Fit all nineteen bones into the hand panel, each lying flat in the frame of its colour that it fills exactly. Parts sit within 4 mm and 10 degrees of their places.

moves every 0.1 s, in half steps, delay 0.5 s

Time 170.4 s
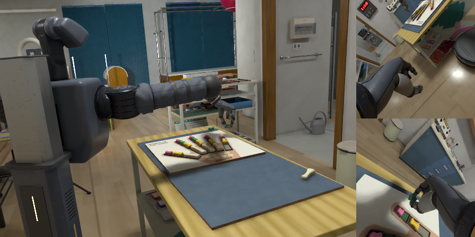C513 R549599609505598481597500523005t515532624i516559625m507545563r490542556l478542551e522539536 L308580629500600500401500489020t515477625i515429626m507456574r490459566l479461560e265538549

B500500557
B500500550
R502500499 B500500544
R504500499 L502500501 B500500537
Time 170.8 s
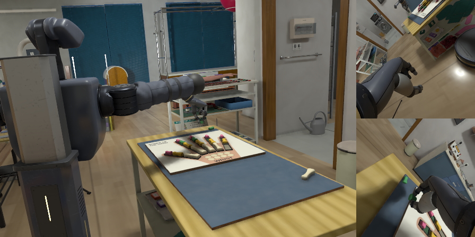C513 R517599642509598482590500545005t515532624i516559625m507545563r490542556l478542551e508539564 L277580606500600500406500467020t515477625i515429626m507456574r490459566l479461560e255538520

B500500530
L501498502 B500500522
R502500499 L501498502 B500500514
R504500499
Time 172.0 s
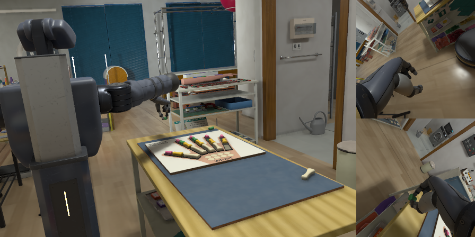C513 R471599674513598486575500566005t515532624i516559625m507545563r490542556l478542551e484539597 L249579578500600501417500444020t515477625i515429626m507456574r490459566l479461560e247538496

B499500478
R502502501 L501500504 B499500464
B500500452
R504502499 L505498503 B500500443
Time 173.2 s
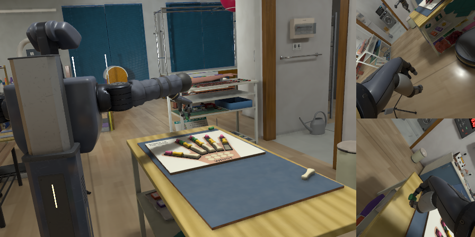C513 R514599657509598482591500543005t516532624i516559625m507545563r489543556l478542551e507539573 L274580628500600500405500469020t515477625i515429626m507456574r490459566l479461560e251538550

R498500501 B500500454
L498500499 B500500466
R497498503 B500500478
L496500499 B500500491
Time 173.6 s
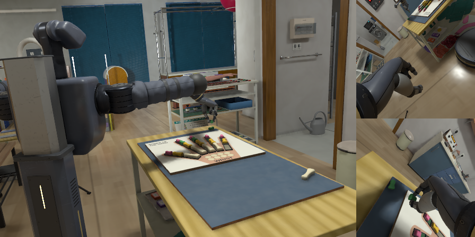C513 R545599624504598480598500522005t516532624i516559625m507545563r489543556l478542551e519540545 L304580649500600500400500491020t515477625i515429626m507456574r490459566l479461560e264538577

R497498503 L496500499
hold
hold
hold
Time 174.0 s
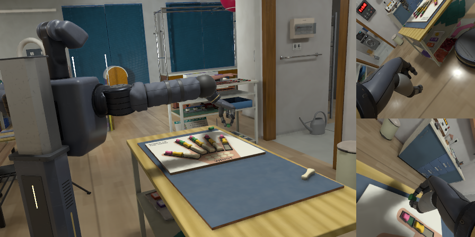C513 R559600603502598480600500509005t516532624i516559625m507545563r489543556l478542551e523540530 L323580658500600500400500504020t515477625i515429626m507456574r490459566l479461560e273538590

R499500498500492500500
R497500497500480500500
R492500494500462500500
R491502490500446500500
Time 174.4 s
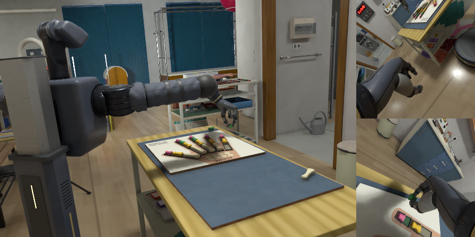C513 R559599602502598480600500508005t516532624i516559625m507545563r489543556l478542551e523540530 L324580659500600500400500504020t515477625i515429626m507456574r490459566l479461560e273538590

R490504488500432500500
R488504487500424500500
R485504486501422502500
R485504486501420502500
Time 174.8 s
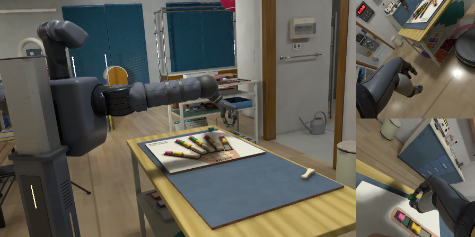C513 R559599602504598480598500519005t516532624i516559625m507545563r489543556l478542551e524540525 L324580659500600500400500504020t515477625i515429626m507456574r490459566l479461560e273538590

R487504485501420502500
R490502486502420501500
R490500486502422501500
R490500486500426500500
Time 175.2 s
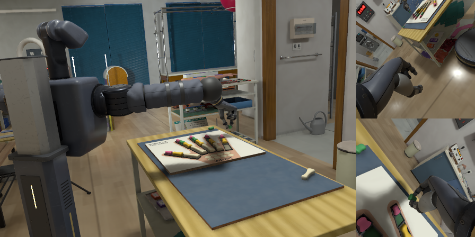C513 R556600599514598484575500566005t516532624i516559625m507545563r489543556l478542551e526541509 L324580659500600500400500504020t515477625i515429626m507456574r490459566l479461560e273538590

R492498488500428500500
R492500488501426502500
R491502486500424500500
R490500486500422500500e502494529 Le502500499
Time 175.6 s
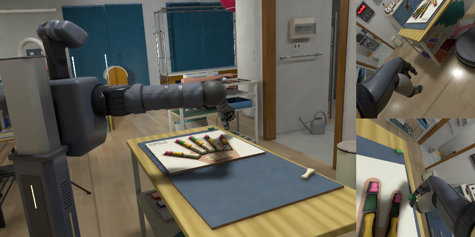C513 R554601597520598495524500597005t516532624i516559625m507545563r489543556l478542551e526543497 L324580659500600500400500504020t515477625i515429626m507456574r490459566l479461560e273538590

R490500486500420500500
R490498488500418500500
R488502489498418501500
R490502488500418500500
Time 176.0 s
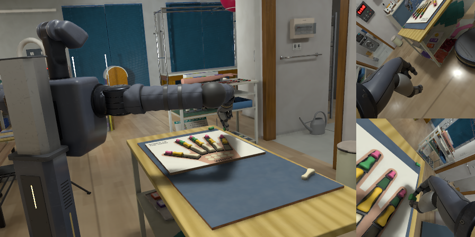C513 R552601594519598506469500595005t516532624i516559625m507545563r489543556l478542551e526543496 L324580659500600500400500504020t515477625i515429626m507456574r490459566l479461560e273538590

R490504488500424500500
R493508490498432501500e490500570
R493512492498448499500
R497514497498468499500
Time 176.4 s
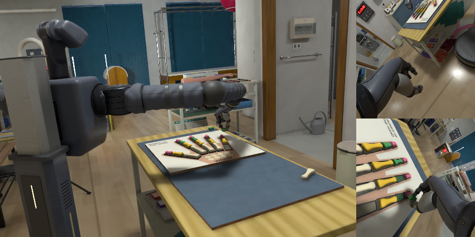C513 R549601592512598516420500560005t516532624i516559625m507545563r489543556l478542551e526543507 L324580659500600500400500504020t515477625i515429626m507456574r490459566l479461560e273538590

R499514496498482501500
R499512498t501513496i502490497
R500508500
hold
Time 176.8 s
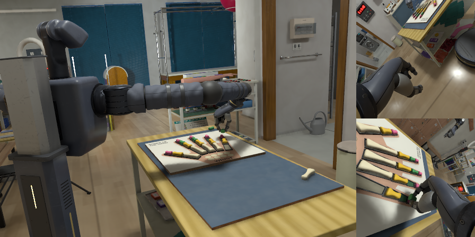C513 R547602590502598521400500510005t516532624i516559625m507545563r489543556l478542551e525544521 L324580659500600500400500504020t515477625i515429626m507456574r490459566l479461560e273539590

hold
hold
hold
R501510498499502498500
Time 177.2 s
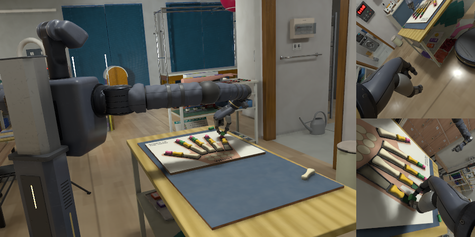C513 R546605589499598520400499498005t516532624i516559626m507545563r489543556l478542551e524545524 L324580659500600500400500504020t515477625i515429626m507456574r490459566l479461560e273539590

R503518497498502499500
R503520497
R500518500
R498512501
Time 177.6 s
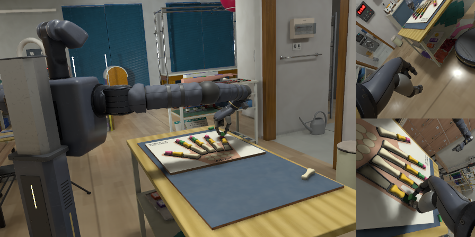C513 R546605589499598520400499498004t516533624i517560626m507545563r489543556l478542551e524545524 L324580659500600500400500504020t515477625i515429626m507456574r490459566l479461560e273539590

R500506500
hold
hold
hold
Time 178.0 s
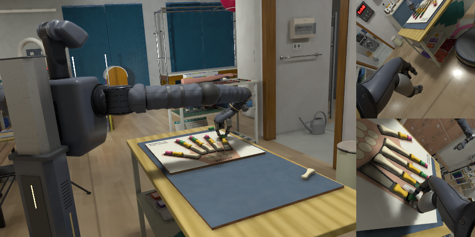C513 R547609589500598519400500499004t516533624i517560626m507545563r489543556l478542551e524547525 L324580659500600500400500504020t515477625i515429626m507456574r490459566l479461560e273539590

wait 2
Rt501506498i500494498
R500498500t500499500i500499500
Rt500498500i500501500
R500496500t500498500i500503500
R500492500t500497500i500504500
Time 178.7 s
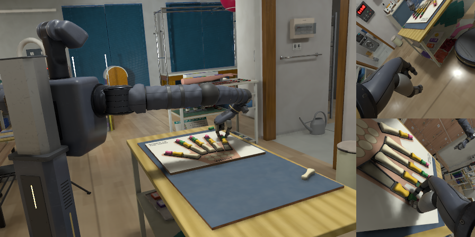C513 R547610589500598519400500499004t516533624i517560626m507545563r489543556l478542551e524547525 L324580659500600500400500504020t515477625i515429626m507456574r490459566l479461560e273539590

R500486500t500493500i500509500m500500502r500499502l500499501
R500478500t500493500i499508500m500501504r500500504l501498505
R499470502m500498507r500499503l500499504
R497472511502506499500m500498508r500498506l501498504
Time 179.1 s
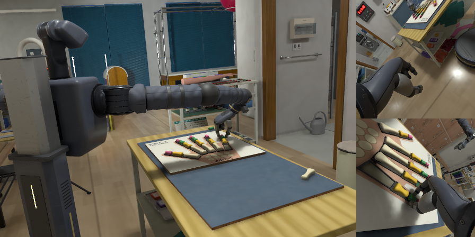C513 R547610589500598519400500499008t515530624i516561626m507545563r489543556l478542551e524547525 L324580659500600500400500504020t515477625i515429626m507456574r490459566l479461560e273539590

R495480525502512499500m500499507l501499504
R492484549504522501500m500499503r500499505l501499504
R489488574506532500500m500500502r500500502l500501503e492492521
R486494592508542498500r500500502l500500502
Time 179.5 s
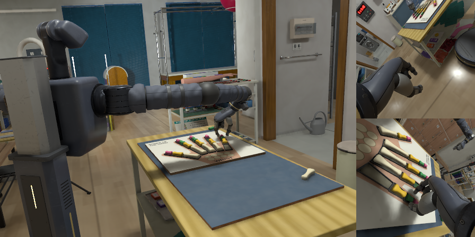C513 R547605589500598519400500499019t515524624i516570626m507545567r490542559l478540554e524545524 L324580659500600500400500504020t515477625i515429626m507456574r490459566l479461560e273539590

R484496603510548497500
R481498608511550496500
R482502610511550495500
R482504610511550495500e486496542
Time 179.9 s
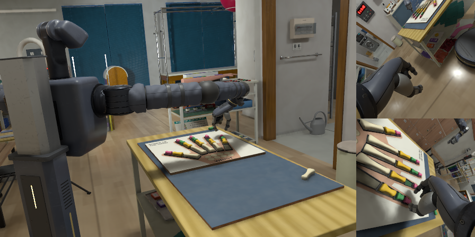C513 R545601600503598521401500516019t515523624i515571626m507543573r490540565l479539559e524544527 L324580659500600500400500504020t515477625i515429626m507456574r490459566l479461560e273539590

R481506608510548493500e482492550
R482514600508544493500
R487522586506538494500
R492528561505528494500
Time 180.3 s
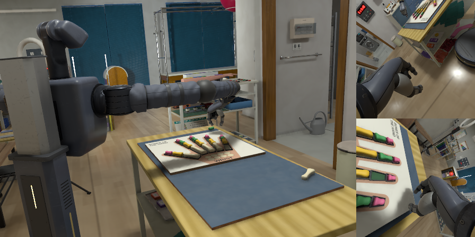C513 R543601623515596524414500551019t515523624i515571626m507543574r490540566l478539560e521545534 L324580659500600500400500504020t515477625i515429626m507456574r490459566l479461560e273539590

R494532535505518496500
R498526515503508497500
R499514504
R500504500
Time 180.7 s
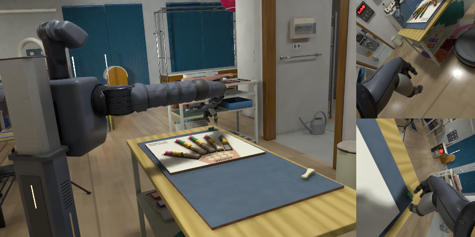C513 R540604645527594522435500576019t515523624i515571626m507543574r490540566l478539560e516545546 L324580659500600500400500504020t515477625i515429626m507456574r490459566l479461560e273539590

hold
hold
hold
hold
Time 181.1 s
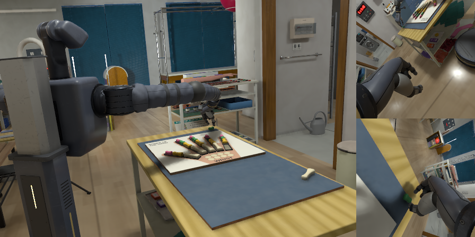C513 R539609650530593522441500581019t515523624i515571626m507543574r490540566l478539560e513547550 L324580659500600500400500504020t515477625i515429626m507456574r490459566l479461560e273539590

R501514498t500505500i500493499
R503526495
R501526498i500494500
R500516500t500504500i500496500
R500508500t500504500i500496500
Ri500495500
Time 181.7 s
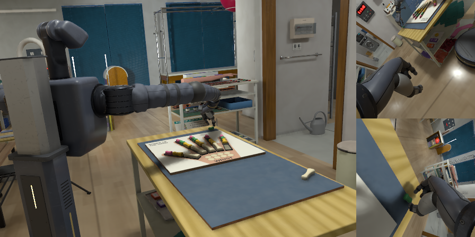C513 R539609650530593522441500581019t515523624i515571626m507543574r490540566l478539560e513548550 L324580659500600500400500504020t515477625i515429626m507456574r490459566l479461560e273539590

Rt499504500i500495500
Rt499504500i500495500
Rt500502499i501497499
R500498500t501507498i501493497m500500498r500500498l501501498
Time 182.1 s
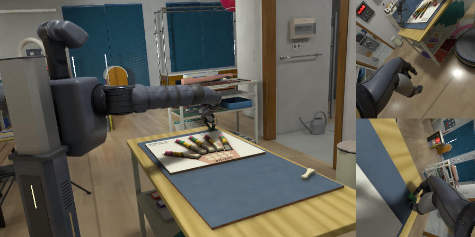C513 R539614649530593522441500581009t516529624i515563625m507543574r490540566l478539560e513550550 L324580659500600500400500504020t515477625i515429626m507456574r490459566l479461560e273539590

R500486500t502511497i502489496m500500497r500500497
R499472496500498500500t502512497m500500497l501501497
R497460484500492500500m500500497r500500497e515472481
R496454468498482501500m500500497r500500497l501500498
